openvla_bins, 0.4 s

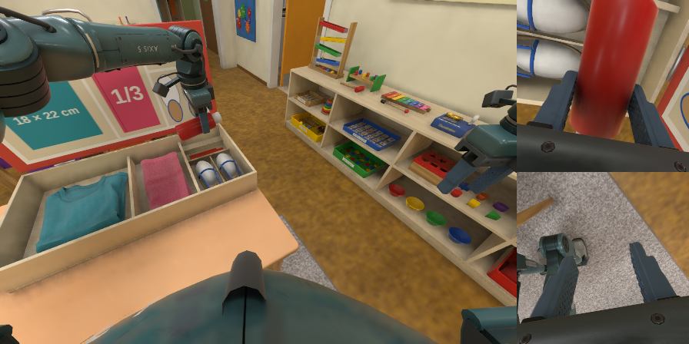R 385 27 353, -1 70 71, 100 -1 2, 51. L -170 -147 571, -5 64 77, -49 -69 54, 49. Base. Head -3 45. Camera 449, 0 -71 -71

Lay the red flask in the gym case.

128 128 128 128 128 128 119 122 131 156 127 130 129 98 128 128 128 128 128
